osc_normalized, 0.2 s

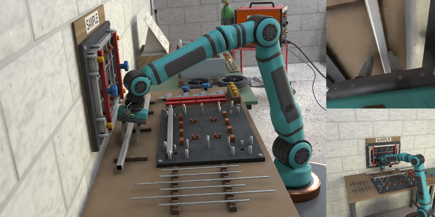R 733 332 32, 23 2 -97, 97 9 23, 42. Camera 380 1728 663, 14 -93 -34, -99 -12 -8

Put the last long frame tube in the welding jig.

[-0.083, -0.009, 0.001, -0.015, 0.163, -0.001, 0.24]
